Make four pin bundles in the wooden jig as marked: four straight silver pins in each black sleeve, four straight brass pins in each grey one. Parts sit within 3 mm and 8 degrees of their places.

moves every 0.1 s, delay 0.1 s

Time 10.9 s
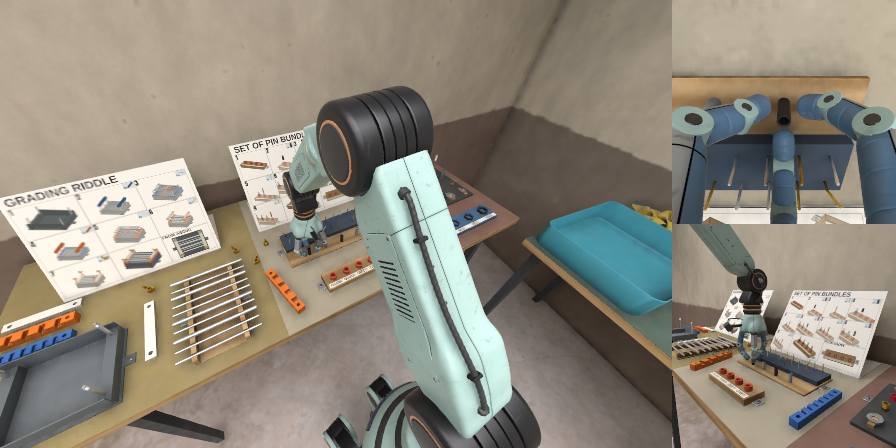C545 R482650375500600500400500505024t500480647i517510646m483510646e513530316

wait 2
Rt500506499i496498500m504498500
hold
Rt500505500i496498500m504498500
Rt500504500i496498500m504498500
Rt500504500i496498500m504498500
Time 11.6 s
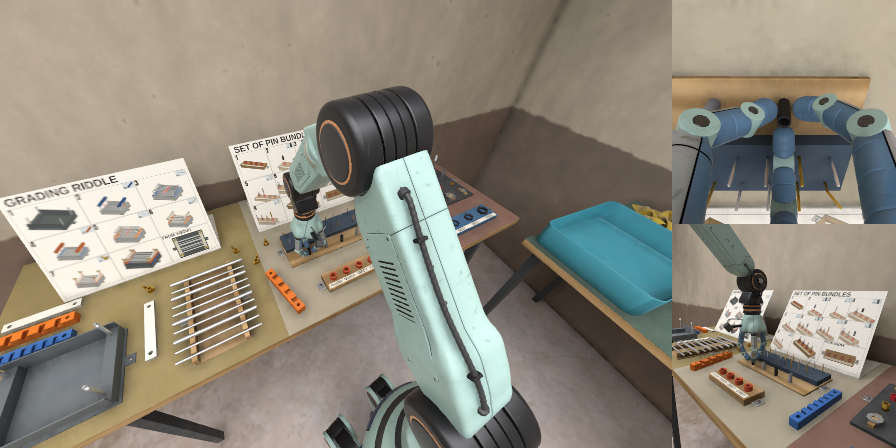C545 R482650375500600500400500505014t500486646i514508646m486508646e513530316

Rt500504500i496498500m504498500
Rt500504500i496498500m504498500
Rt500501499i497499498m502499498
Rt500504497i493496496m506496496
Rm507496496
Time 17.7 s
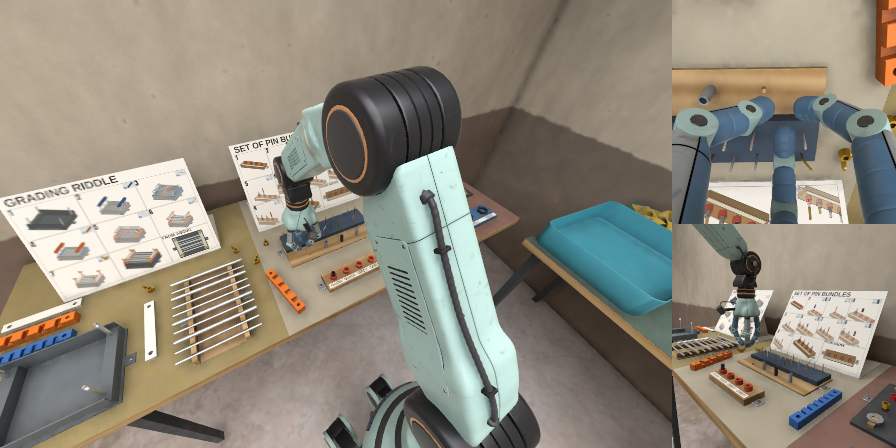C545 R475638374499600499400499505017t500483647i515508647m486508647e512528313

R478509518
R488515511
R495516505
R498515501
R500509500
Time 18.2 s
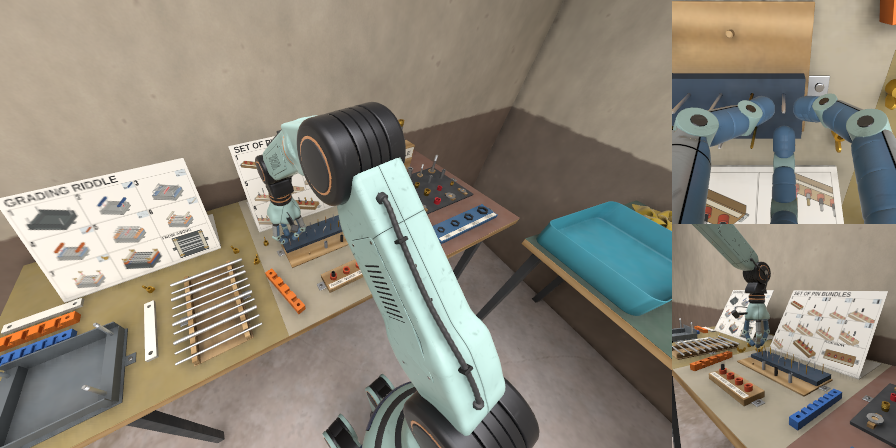C545 R466644381500600500400500505017t500483647i515508647m486508647e506536319

hold
hold
hold
Rt500505500i495497500m505497500
R501500499
Rt500506500i495497500m505497500
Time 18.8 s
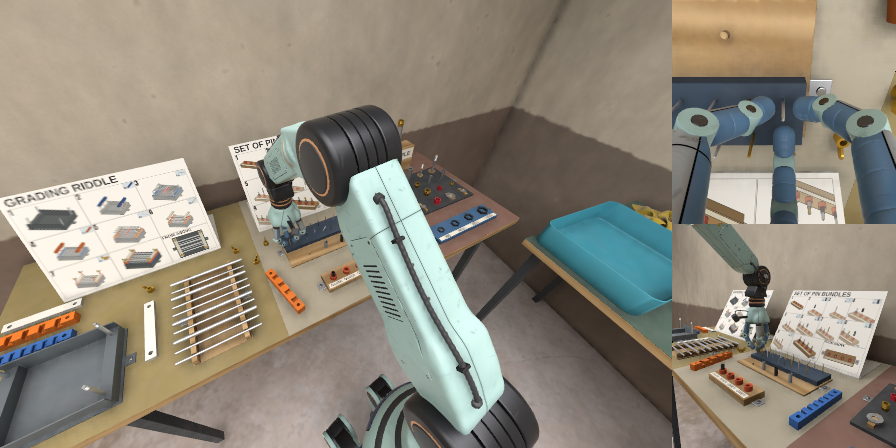C545 R466645381500600500400500505013t500486647i513507647m488507647e506536319

Rt500506500i495497500m505497500
Rt500505500i495497500m505497500
Rt500506500i495497500m505497500
Rt500503499i496498498m504498498
Rt500505496i493496494m508496494
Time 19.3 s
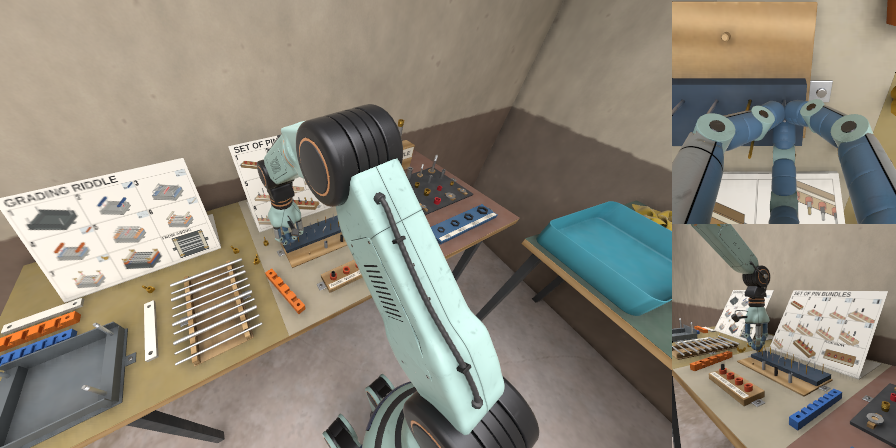C545 R466645381500600500400500505000t500493648i507504648m493504648e506536319

Ri492496494m508495494
Ri493496496
Rm506496496
hold
hold
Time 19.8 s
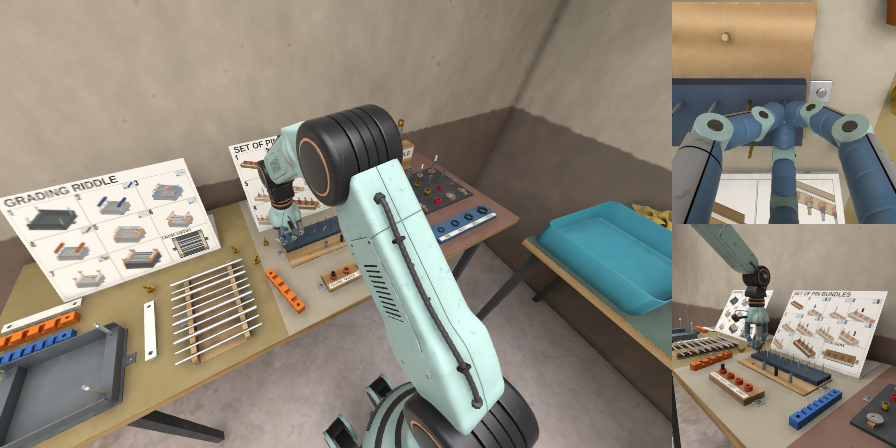C545 R466645381500600500400500505000t500493646i507504647m494503646e506536319

hold
R500496500
R500490500
R501480499
R503469498
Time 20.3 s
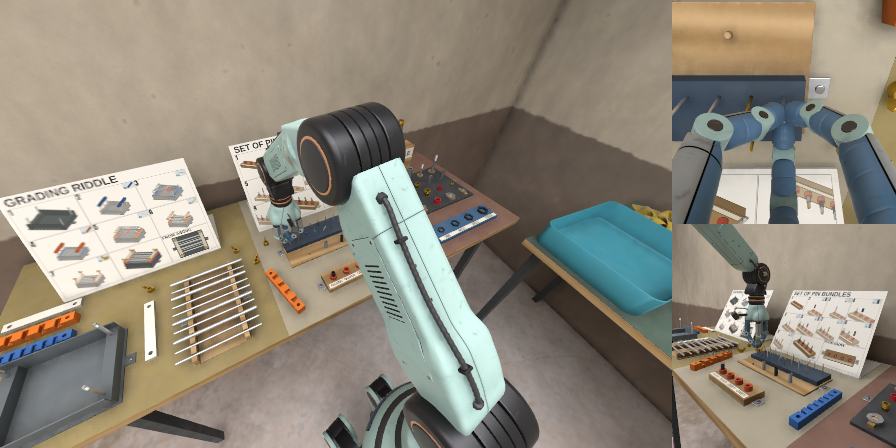C545 R467641381500600500400500505000t500493646i507504647m493503646e507534317

R509466493
R517473486
R527484478
R536493470
R541499465
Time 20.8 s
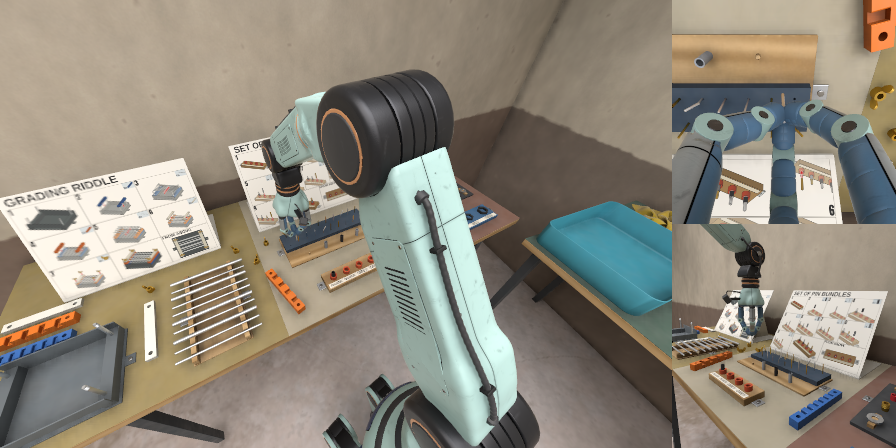C545 R478629371499600501400499505000t500493646i507504647m493503646e516522306

R541501465
R540501466
R538501469
R531501475
R520501483
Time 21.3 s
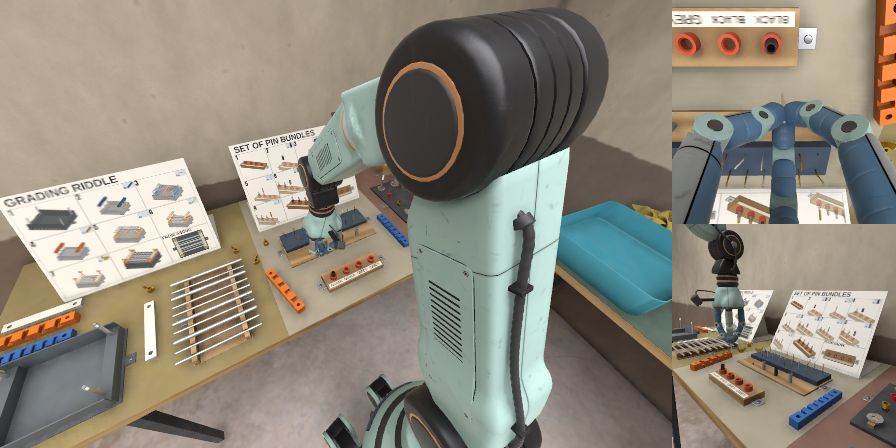C545 R498629354499600501400499505000t500493646i507504647m493503646e527513292

R510500492i494496496m507498497
R504500497
hold
hold
hold
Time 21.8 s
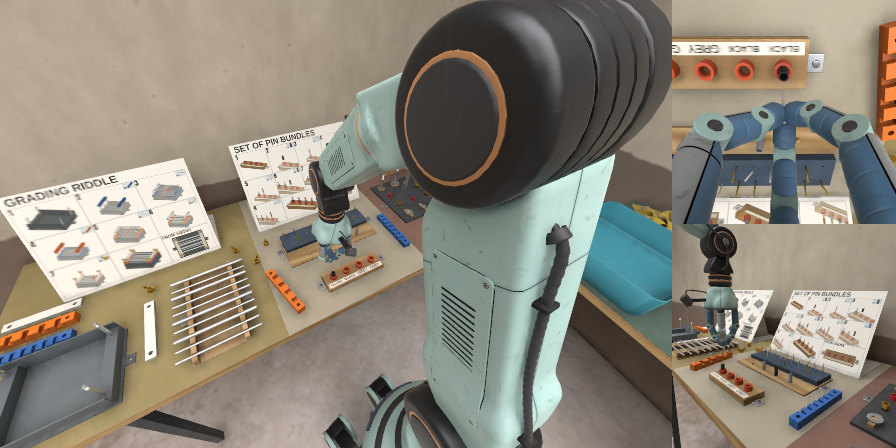C545 R501629352500600500400500505000t500493646i507504646m494504647e528512290

R501505498499500500500m506496496
R502511497499500501500
R502515497
R501517498499500501500
R500517499
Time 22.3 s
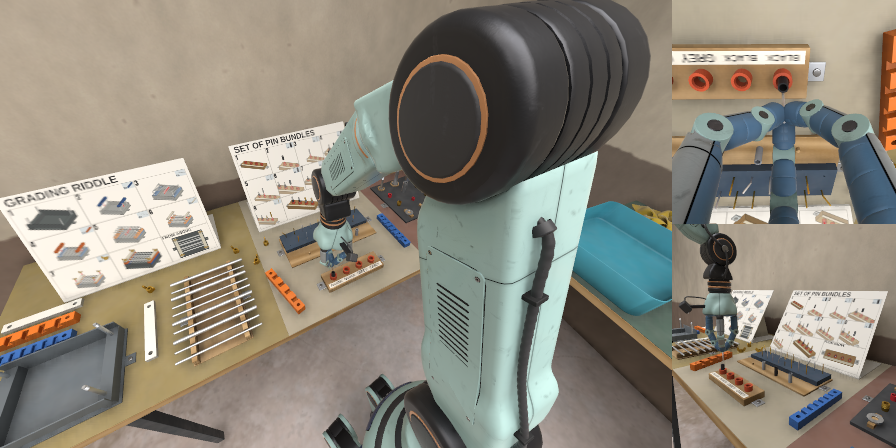C545 R501635351499600498400499505000t500493646i507503646m494504646e527513293

R500516500
R500514499
R500512499
R500507500
hold
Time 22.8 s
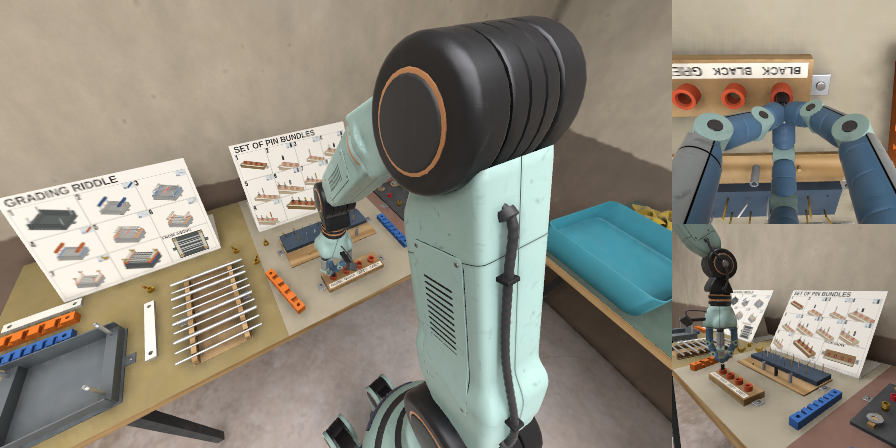C545 R502642350498600498400498505000t500493646i507503646m494504646e525515297

hold
hold
R500499500t500502499i497498498m503498498
R500498501t500501500i499500500m501500500
R500493501t500498500i502501500m498501500
R499489503t500496500i504502500m496502500
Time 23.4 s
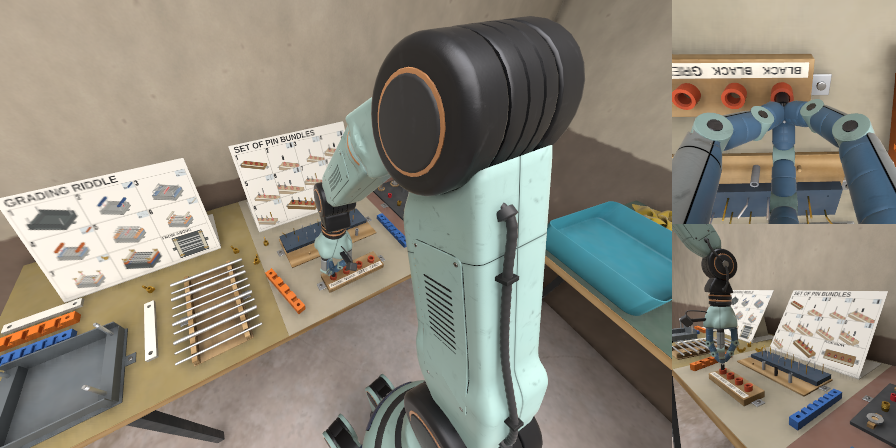C545 R502641350498600498400498505001t500492646i508504647m492504647e526515296

R494489510t500494500i505503500m495503500
R488492520
R480497533
R475500542501500499500
R472501547
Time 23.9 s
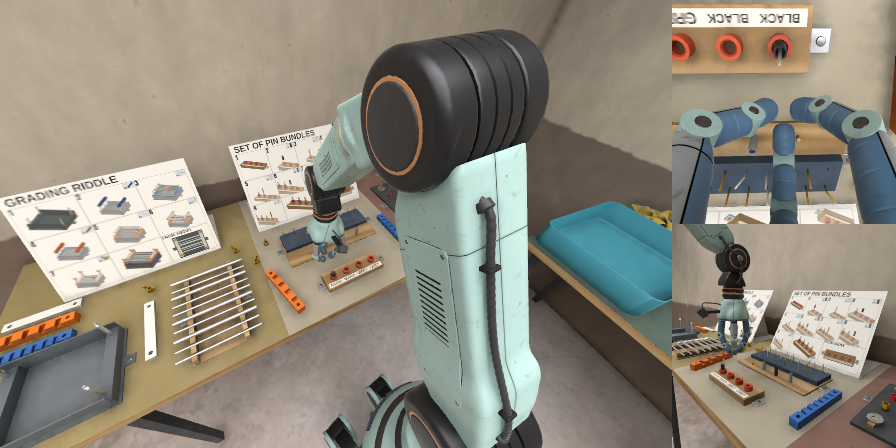C545 R494637364499600498400499505012t500486646i513507647m488507647e522519303

R471500548
R473500544501501500500
R477502539
R483509529
R490515517
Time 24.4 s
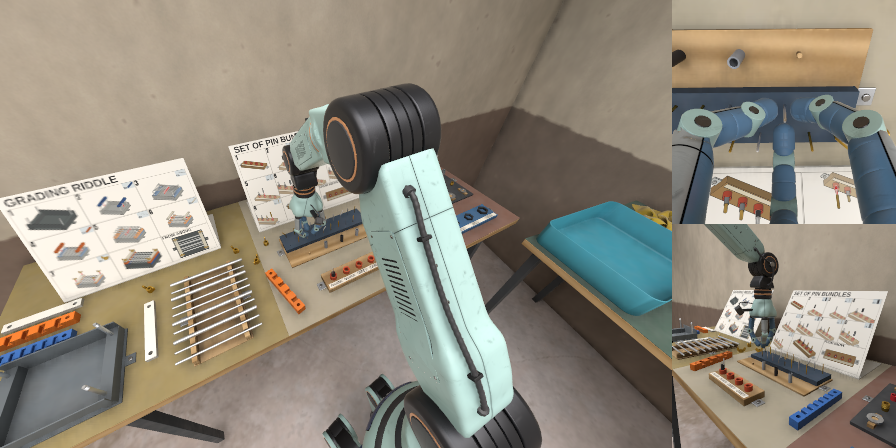C545 R481639386500600499400500506013t500486646i513507647m487507647e514532319

R496517507
R499515502501500500500
R500509500
hold
hold
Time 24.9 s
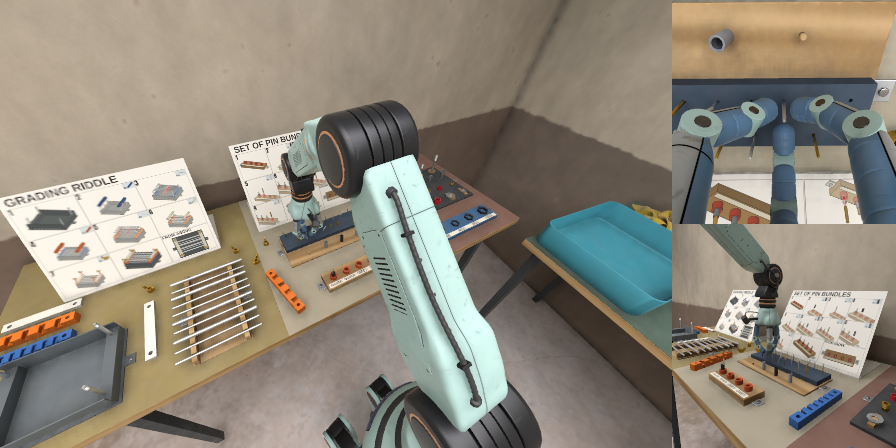C545 R480645388500600500400500506013t500486646i513507647m487507647e512536322

hold
Rt500505500i495497500m505497500
hold
Rt500505500i495497500m505497500
Rt500505500i495497499m505497499
Rt500505500i495497499m505497499
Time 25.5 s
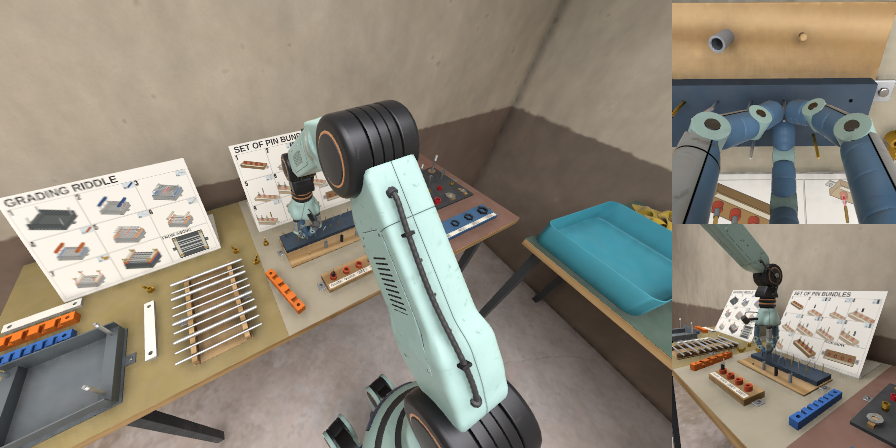C545 R480645388500600500400500506001t500492647i508504647m492504647e512536322

Rt500501499i497499498m503499498
Rt500503497i493496496m507496496
Rt500505497i492496495m508496495
R500497500t500505497i493496496m507496496
R500492500
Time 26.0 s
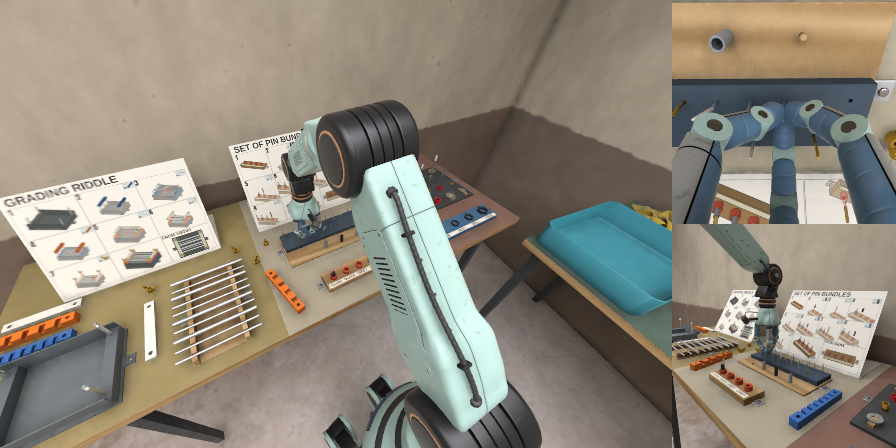C545 R480645388500600500400500506000t500492646i506504647m494503647e512535321

R501482499
R502471497
R505466492
R509472484
R515483473
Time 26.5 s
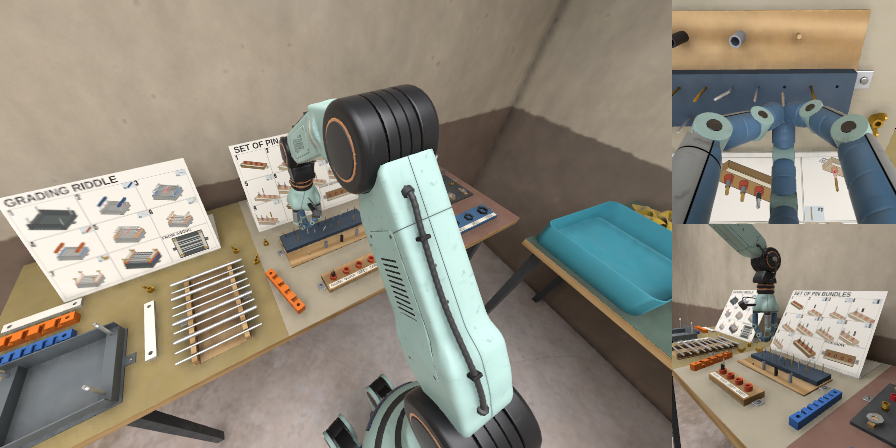C545 R482631384500600500400500506000t500492646i506504647m494503647e516528314

R522492464
R526498458
R527500455
R525501456
R524501460
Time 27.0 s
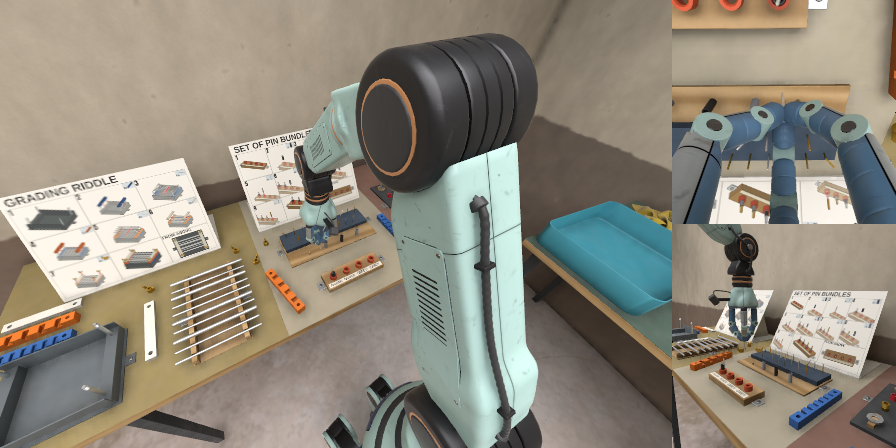C545 R495629362500600500400500505000t500492646i506504647m494503647e524515297

R519501468
R512501480
R507501489
hold
hold
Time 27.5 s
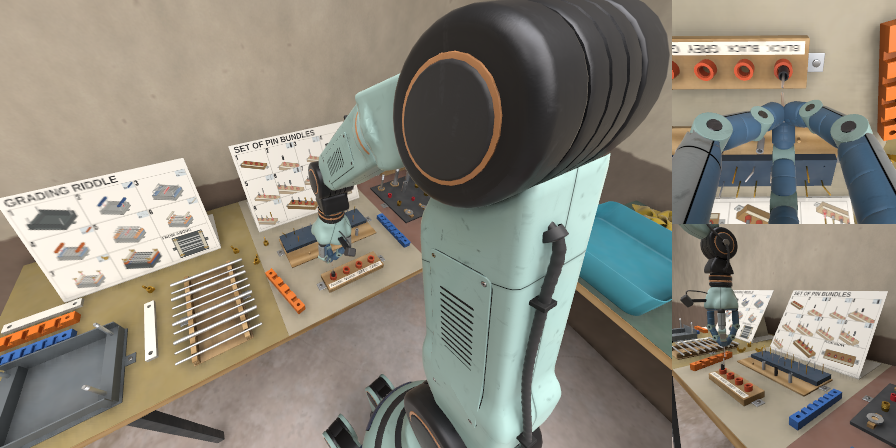C545 R501630352500600500400500506000t500492646i506504647m494503647e528512290

hold
R501500496500500501500
R503501493499500503500
R503504494
R501508498
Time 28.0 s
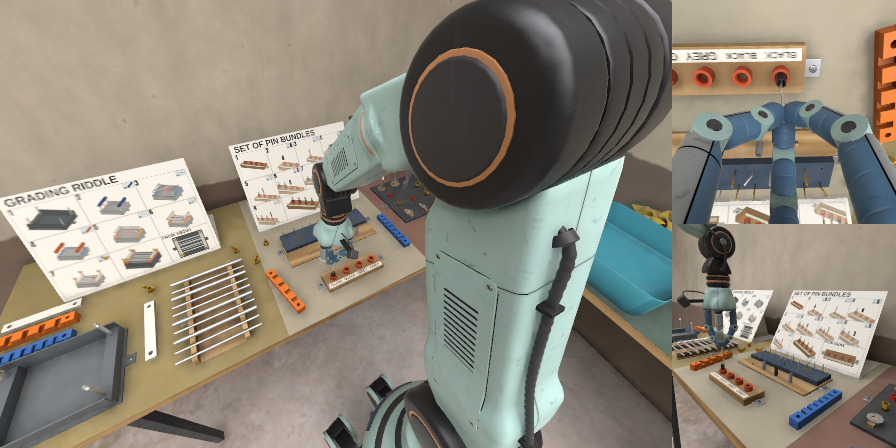C545 R502630350497600499400497506000t500492646i506504647m494503647e529511289

R500511501
R500512502
R500511501
R500510500
R500510500
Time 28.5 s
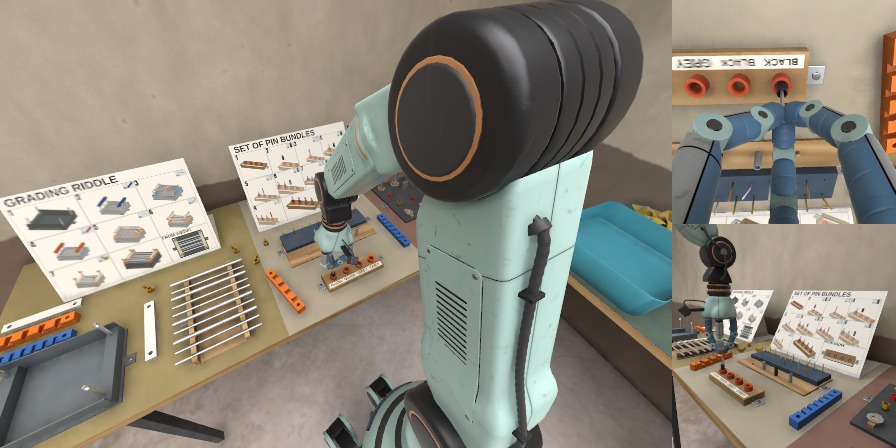C545 R502636350497600499400497506000t500492646i506504647m494503647e527513293

R500510500
hold
R500502500
hold
hold
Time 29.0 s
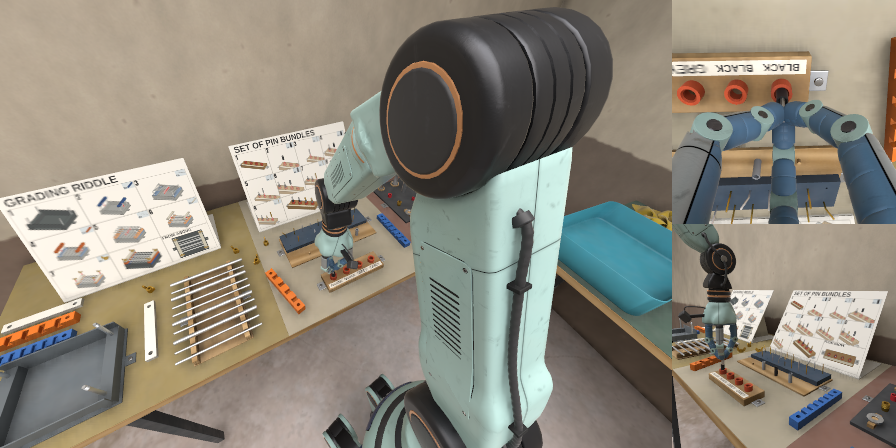C545 R502639350497600499400497506000t500492646i506504647m494503647e526514294

R500499500t500503499i495496497m505497497
R500498500t500501500i498499499m502499499
R500494501t500499500i501501500m499501500
R498491503t500497499i503502500m497502500
R493493511t500495500i504503500m496503500
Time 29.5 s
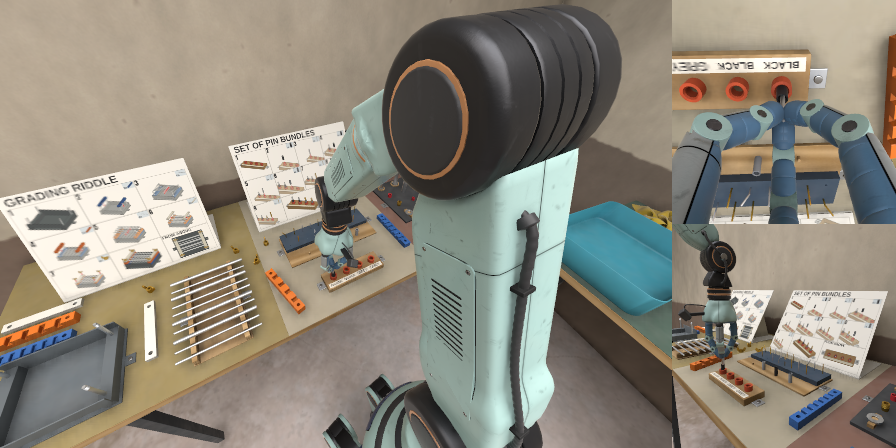C545 R501637351497600499400497506002t500491646i508504647m492504647e527513293

R488497521t500494500i505503500m495503500
R481500533t500497500
R476501541501500499500t500499500
R473502545
R473502546
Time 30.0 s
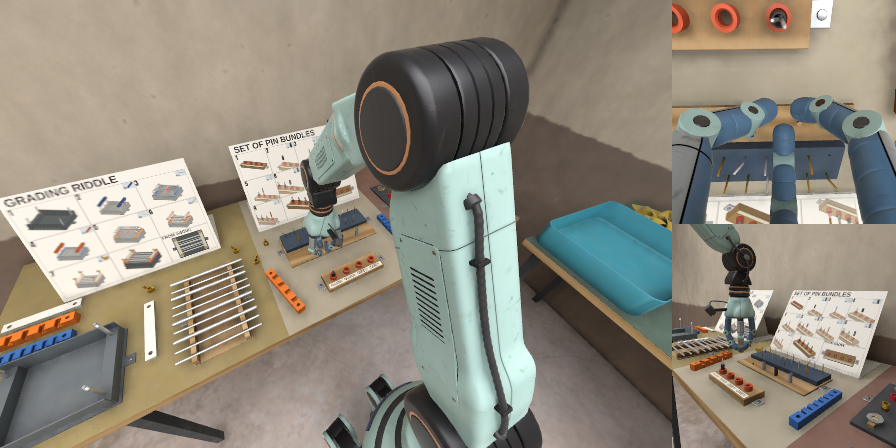C545 R491636369499600499400499506013t500486646i513507647m487507647e520521306

R473502547
R473502547501499499500
R474503543
R477504538
R485509526
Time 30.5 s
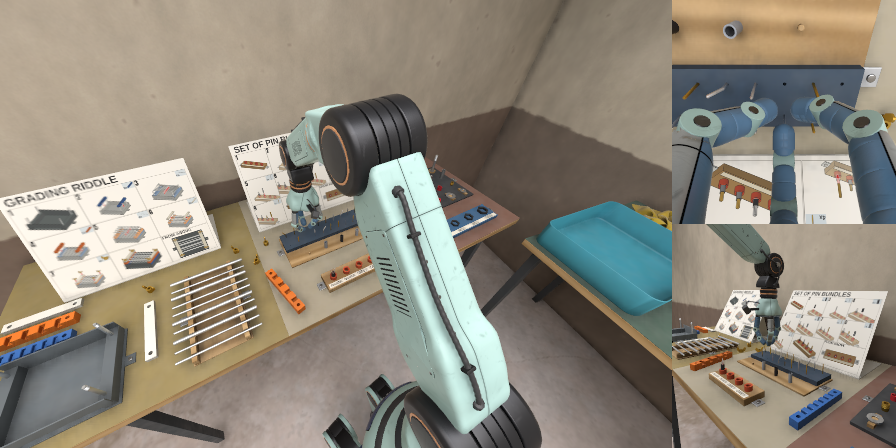C545 R478638393500600499400500505013t500486646i513507647m487507647e512537323

R491516515
R496518507
R499515502
R500508500
hold
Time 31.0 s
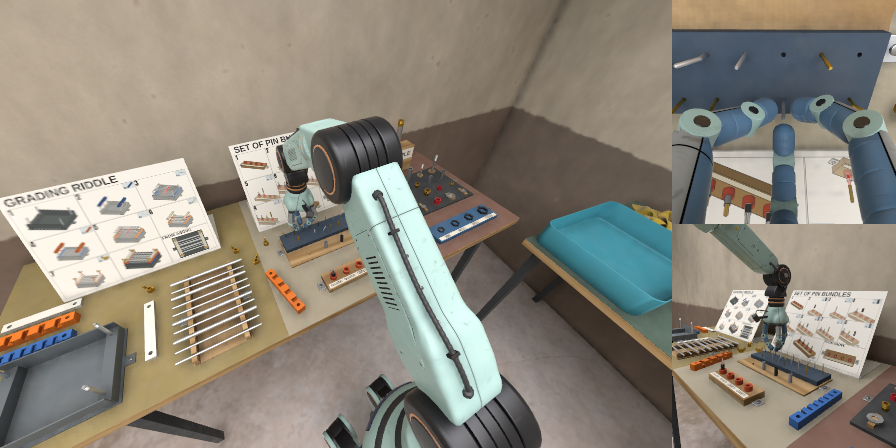C545 R475645397500600500400500505013t500486646i513507647m487507647e509543327

hold
hold
Rt500504501i495497500m505497500
hold
Rt500505500i495497500m505497500
Rt500506499i495497499m505497499
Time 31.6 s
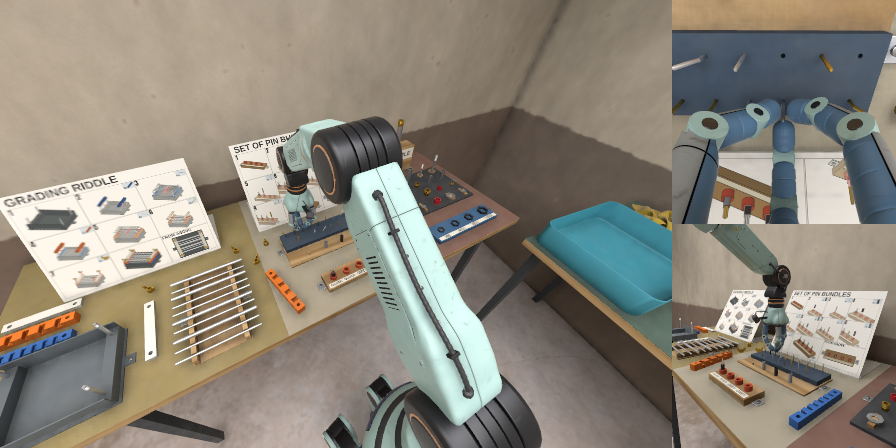C545 R475645397500600500400500505004t500490647i509505647m491505647e509542327

Rt500506500i495497500m505497500
Rt500502499i497498498m504498498
Rt500504497i493496495m508496495
R500501500t500505496i492496494
R500498500i493497496m506497496
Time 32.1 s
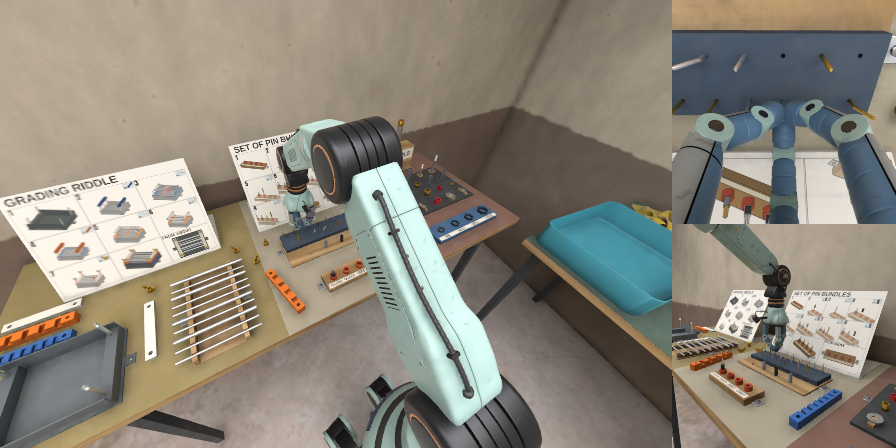C545 R475645397500600500400500505000t500492646i506503646m494503647e509542327

R500492500
R501481499
R502471498t500504498m507496496
R504467492
R509473484
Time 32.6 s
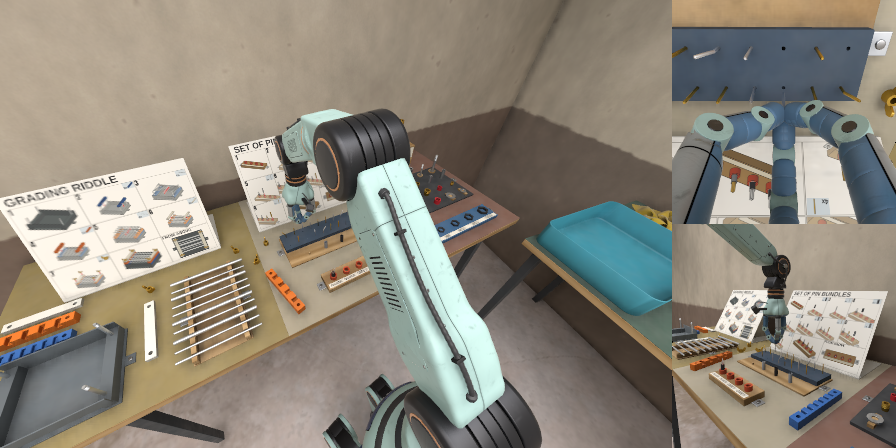C545 R476634395500600500400500505000t500492646i506504646m494504647e511537323

R515481474
R521491465
R524497459
R526500456
R526501455
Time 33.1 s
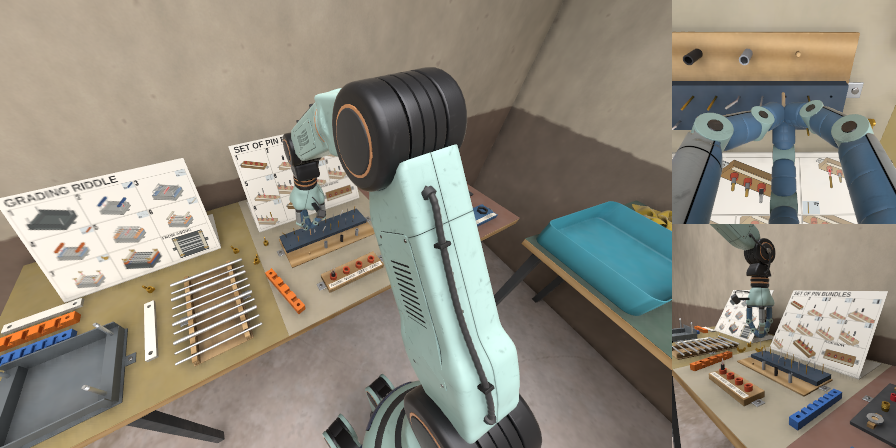C545 R487629376499600501400499505000t500492646i506504646m494504647e519522308

R526501455
R525501458i494496497
R523501462
R518501469
R512500480
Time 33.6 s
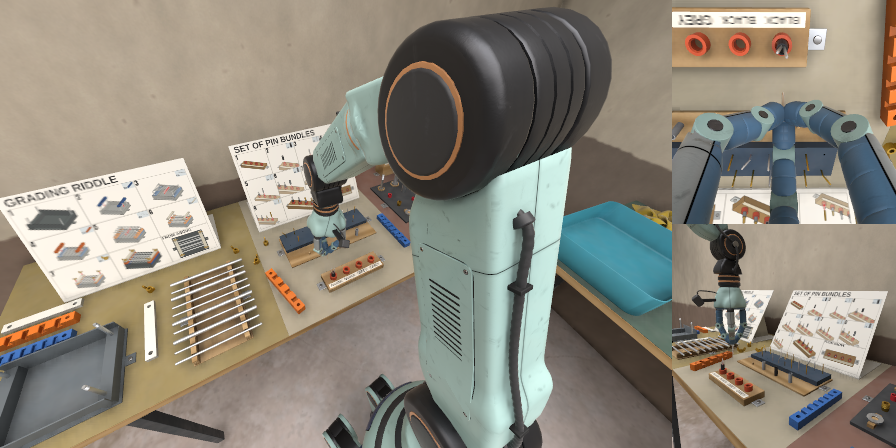C545 R499630355499600501400499505000t500492646i506504647m494503646e527513292

R506500489
hold
hold
hold
R503500495500500501500
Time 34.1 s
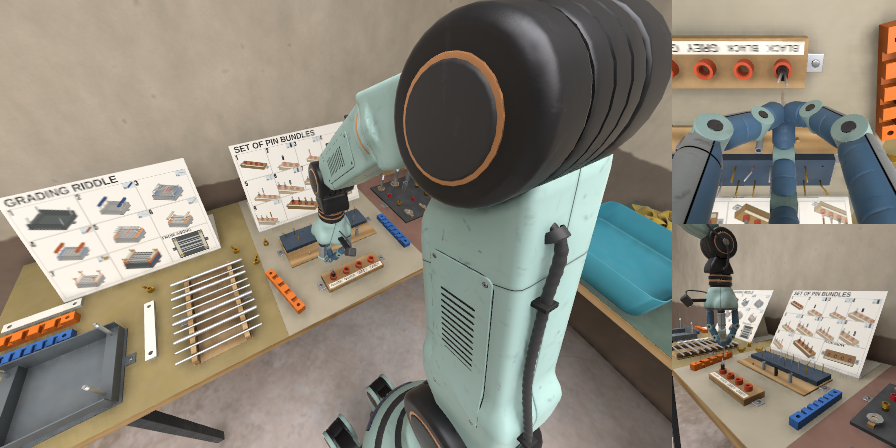C545 R501630352500600500400500505000t500492646i506504647m494503646e528512290

R505502491501500502500
R503506493
R501509497
R500510500
R500510501
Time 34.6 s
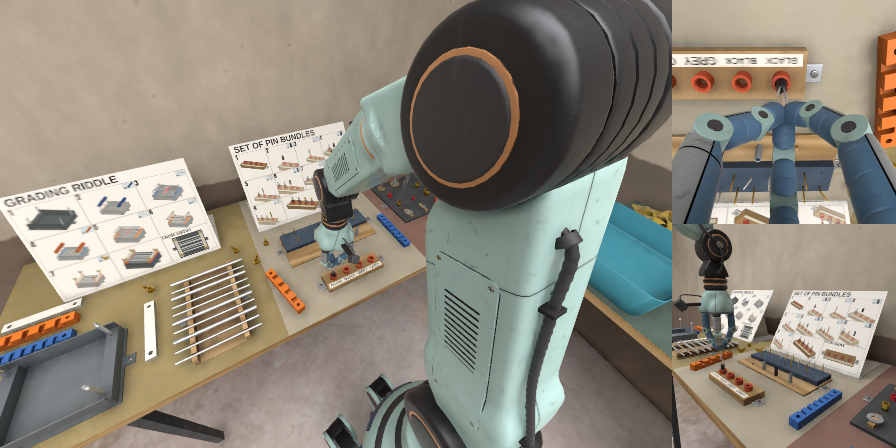C545 R502633349498600501400498505000t500492646i506504647m494503646e529511289

R500507501
R499505502
R499505502
R500506501
R500508500
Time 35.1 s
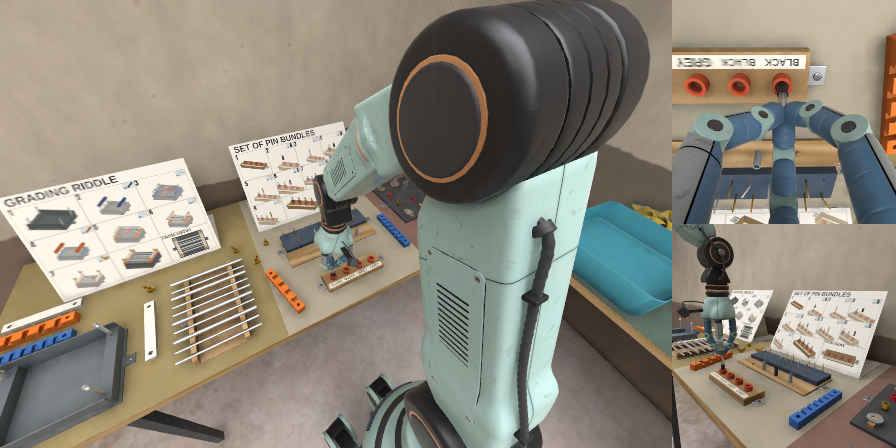C545 R502636350498600501400498504000t500492646i506504647m494503646e527513292

R500510499
R500507499
hold
hold
Rt500502499i497498498m503498498
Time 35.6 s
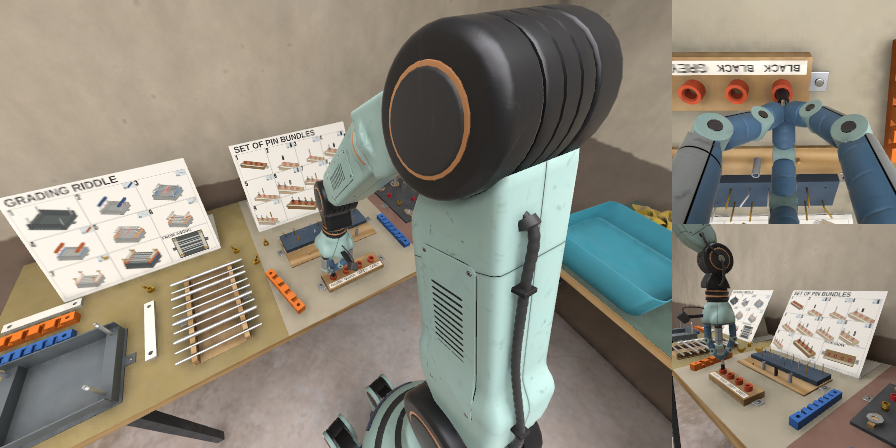C545 R502639350498600501400498505000t500492646i507503647m494503646e527513293

R500499501t500501500i499500500m501500500
R500494501t500498500i502501500m498501500
R499491503t500496500i504502500m497502500
R495492512t500494499i506503499m494503499
R490496523t500495500i505503500m495503500
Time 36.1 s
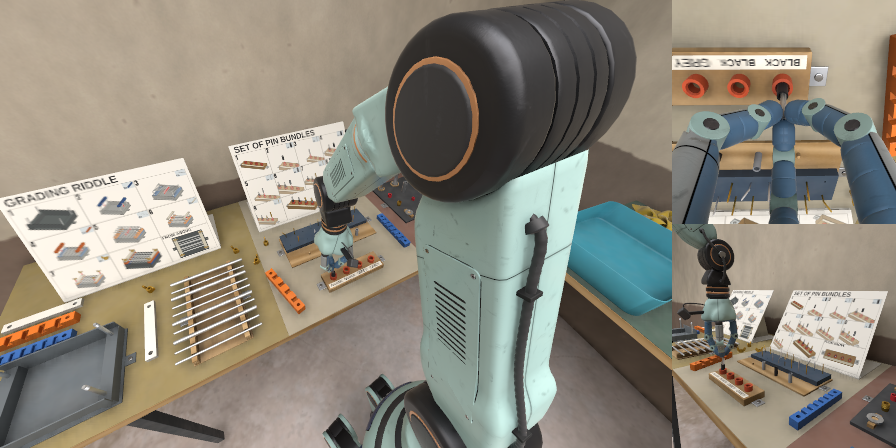C545 R501636352498600501400498505007t500488646i510505646m491505646e527513293

R486500536i503502500
R482502545
R480502549500500499500
R480502550
R479502551
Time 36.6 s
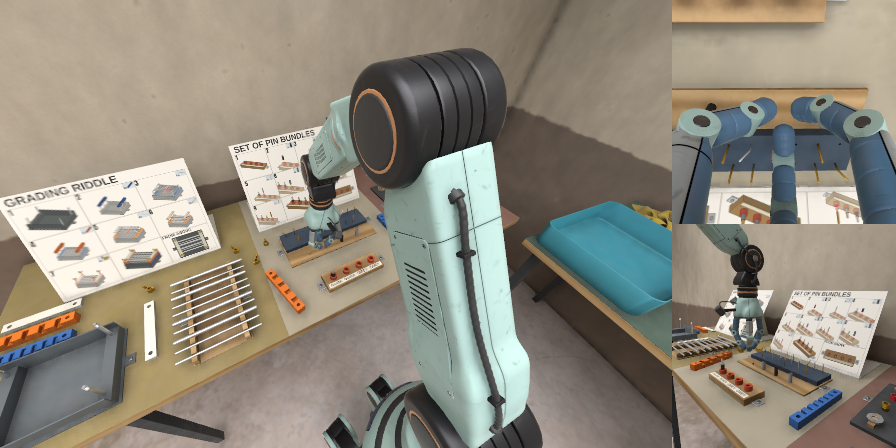C545 R492637376499600500400499505013t500485647i513507647m487507646e520523310

R480502550500501500500
R481503547
R483504541501500499500
R488510529
R493515516
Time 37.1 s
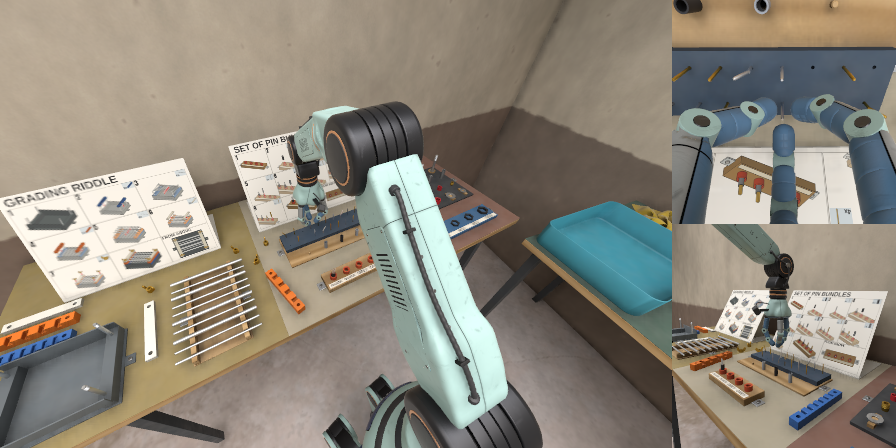C545 R483639398501600499400501505014t500485647i513507647m487507646e513539326

R498517507
R500515502
R500509500
hold
hold
